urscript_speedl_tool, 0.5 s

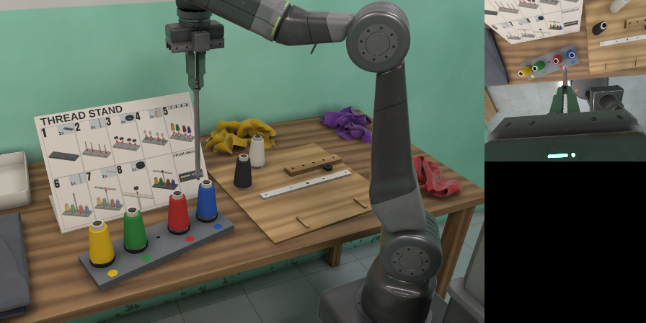R -87 358 963, 1 100 0, 91 -1 41, 7. Base. Camera 777, 2 50 87, 100 -3 0

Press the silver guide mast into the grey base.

speedl(in_tool([0.016, -0.168, 0.137, 0.00, 0.00, 0.00]), a=5)
rq_move(254)
set_base([0.000, 0.000, 0.000])
